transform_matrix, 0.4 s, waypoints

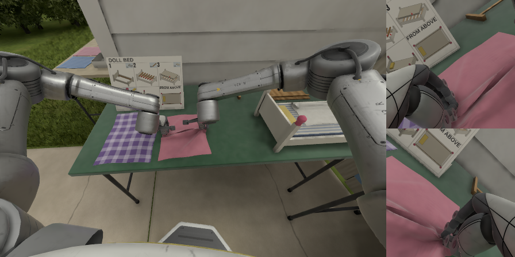R 613 13 43, 4 -7 -100, 99 15 3, 0, tips 19 49 132, 25 58 135, 6 55 134, -11 51 131. L 583 200 13, 7 -6 -100, -99 -15 -6, 0, tips 19 -52 126, 24 -61 132, 6 -64 132, -12 -68 131. Base. Head 6 48. Camera 135 10 568, 66 7 -75, 11 -99 0
right matrix: -0.151 0.988 0.038 0.613 0.986 0.154 -0.069 0.013 -0.074 0.027 -0.997 0.043; gripper: 0.000; thumb: 0.019 0.049 0.132; index: 0.025 0.058 0.135; middle: 0.006 0.055 0.134; ring: -0.011 0.051 0.131
left matrix: 0.150 -0.987 0.065 0.583 -0.987 -0.154 -0.055 0.200 0.065 -0.056 -0.996 0.013; gripper: 0.000; thumb: 0.019 -0.052 0.126; index: 0.024 -0.061 0.132; middle: 0.006 -0.064 0.132; ring: -0.012 -0.068 0.131
base: 0.000 0.000 0.000
head: 0.105 0.837

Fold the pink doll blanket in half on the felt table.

right matrix: -0.151 0.988 0.039 0.612 0.986 0.154 -0.069 0.014 -0.074 0.028 -0.997 0.044; thumb: 0.021 0.074 0.118; index: 0.021 0.039 0.126; middle: 0.006 0.046 0.130; ring: -0.011 0.052 0.131
left matrix: 0.150 -0.986 0.069 0.582 -0.987 -0.154 -0.056 0.200 0.066 -0.060 -0.996 0.012; gripper: 0.026; thumb: 0.015 -0.031 0.134; index: 0.026 -0.074 0.136; middle: 0.006 -0.073 0.136; ring: -0.012 -0.071 0.131
head: 0.114 0.837
